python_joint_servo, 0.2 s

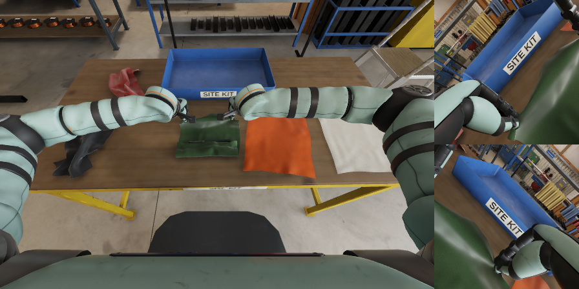R joints 73 43 -79 107 59 -81 110, 504 -53 87, 5 8 -100, 99 10 5, 0, tips 13 34 105, 18 41 105, 4 40 105. L joints 60 50 -66 112 59 -86 100, 498 118 82, 4 -3 -100, -100 8 -4, 0, tips 13 -33 105, 18 -42 105, 4 -39 105. Torso joints 303. Base. Head 0 55. Camera 100 0 556, 52 0 -86, 0 -100 0
right.servo_j([1.282, 0.753, -1.380, 1.873, 1.032, -1.422, 1.919])
right.gripper.move(0.000)
right.move_thumb(0.013, 0.034, 0.105)
right.move_index(0.018, 0.041, 0.105)
right.move_middle(0.004, 0.040, 0.105)
left.servo_j([1.055, 0.871, -1.156, 1.963, 1.021, -1.508, 1.752])
left.gripper.move(0.000)
left.move_thumb(0.013, -0.033, 0.105)
left.move_index(0.018, -0.042, 0.105)
left.move_middle(0.004, -0.039, 0.105)
torso.move(0.303)
base.move(0.000, 0.000, 0.000)
head.move(0.000, 0.959)

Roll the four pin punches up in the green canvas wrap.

right.servo_j([1.293, 0.775, -1.398, 1.967, 1.026, -1.486, 2.006])
right.move_thumb(0.017, 0.066, 0.088)
right.move_index(0.015, 0.021, 0.095)
right.move_middle(0.004, 0.030, 0.099)
left.servo_j([1.038, 0.899, -1.155, 2.063, 1.005, -1.573, 1.827])
left.move_thumb(0.017, -0.066, 0.087)
left.move_index(0.015, -0.019, 0.092)
left.move_middle(0.004, -0.030, 0.099)
